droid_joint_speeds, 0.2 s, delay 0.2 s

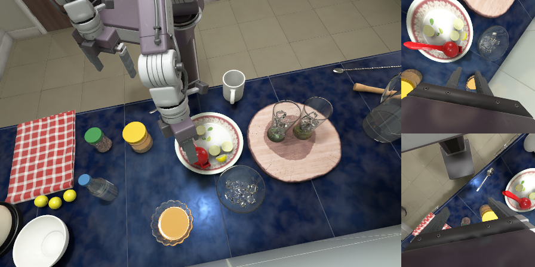R joints -42 23 99 0 58 42, 338 64 229, 0 0 -100, 0 100 0, 110. L joints 19 39 84 -7 42 -61, 528 373 187, 22 16 -96, 69 67 27, 38. Torso joints 781. Camera 729 520 756, -41 -21 -89, -30 95 -9

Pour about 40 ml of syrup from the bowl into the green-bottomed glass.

[0.00, 0.00, 0.00, 0.00, 0.00, 0.00, 0.00, -0.23, 0.58, -0.62, -0.10, -0.08, -0.19, 0.65, 0.000]
